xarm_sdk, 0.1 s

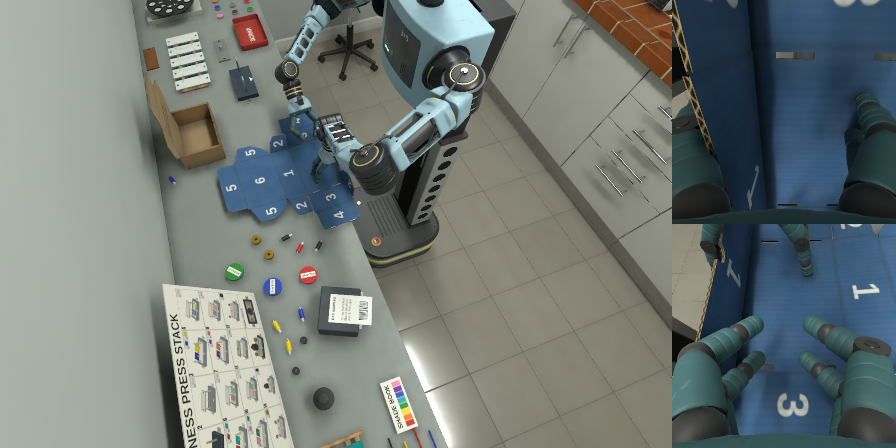R 372 -88 914, -5 76 -65, 100 5 -1, 32, tips 19 -24 131, 19 24 131, -19 22 131, -19 -26 132. L 332 56 873, 0 0 -100, 100 4 0, 112, tips 19 67 131, 19 -67 131, -19 -66 131, -19 67 131. Base. Camera 547 745 1883, -14 -43 -89, -94 34 -2
right.set_servo_cartesian([371.6, -88.1, 913.8, -178.7, -49.8, 92.0])
right.set_gripper_position(243)
right.move_thumb(18.6, -24.4, 130.6)
right.move_index(18.6, 23.6, 131.0)
right.move_middle(-18.6, 21.6, 130.9)
right.move_ring(-18.6, -25.8, 131.7)
left.set_servo_cartesian([331.5, 55.6, 873.3, 179.7, 0.0, 92.3])
left.set_gripper_position(850)
left.move_thumb(18.7, 67.0, 130.6)
left.move_index(18.6, -67.3, 131.2)
left.move_middle(-18.6, -66.3, 131.0)
left.move_ring(-18.6, 67.0, 130.5)
base.move(0.0, 0.0, 0.0)

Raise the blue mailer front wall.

right.set_servo_cartesian([376.3, -174.8, 906.5, -179.2, -67.1, 91.3])
right.set_gripper_position(244)
right.move_index(18.6, 23.5, 130.6)
right.move_middle(-18.6, 23.8, 130.8)
right.move_ring(-18.6, -24.9, 131.3)
left.set_servo_cartesian([332.3, 55.5, 865.3, 182.0, 0.1, 92.2])
left.move_thumb(19.0, 65.6, 131.9)
left.move_index(18.6, -66.0, 131.8)
left.move_middle(-18.6, -65.7, 131.4)
left.move_ring(-18.6, 66.2, 131.2)
